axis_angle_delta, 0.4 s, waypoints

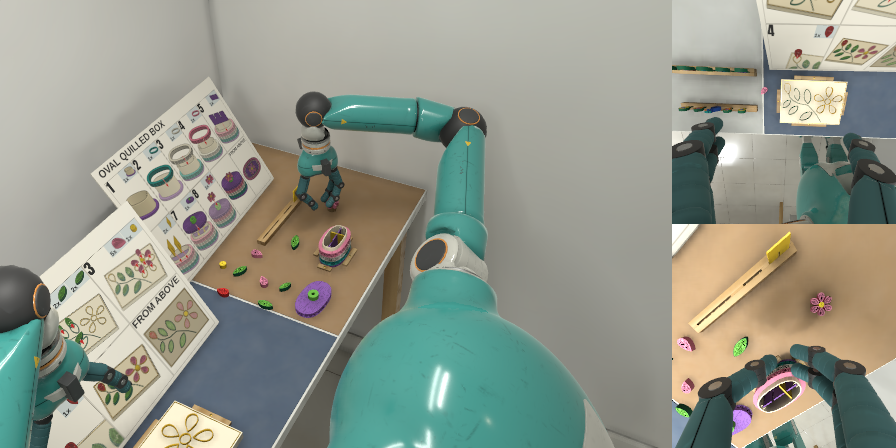R 448 -429 89, -2 -3 -100, -54 -84 3, 14, tips 0 -16 145, 12 15 147, -12 15 146. L 400 277 260, 0 0 -100, 0 -100 0, 126, tips 0 75 145, 12 -74 147, -12 -74 147. Base. Camera -52 467 915, 34 -67 -66, -89 -45 -1

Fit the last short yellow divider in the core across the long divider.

right position: 5.4 -3.6 0.0; rotation: 0.01 -0.02 -1.00 28.7; gripper: 1.4; thumb: 0.0 0.1 0.0; middle: 0.0 -0.1 0.0
left position: 0.0 0.0 0.0
base: 0.0 0.0 0.0
